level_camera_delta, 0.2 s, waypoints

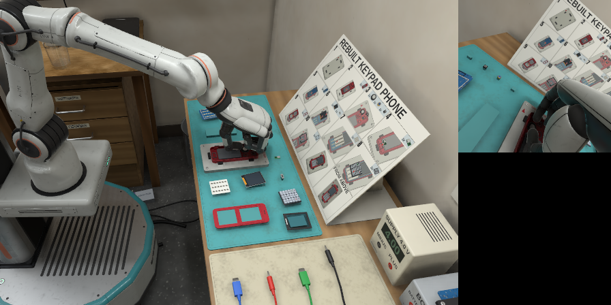R 62 689 732, 0 100 -1, 99 0 17, 5, tips 24 46 155, 25 84 157, 9 62 101, -14 57 89, -31 56 81. Base. Camera 704, 2 69 72, 100 -2 0

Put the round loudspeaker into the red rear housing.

R500496500500500499499t500501500i499501500m500500502r500500502l501500502 B500500500
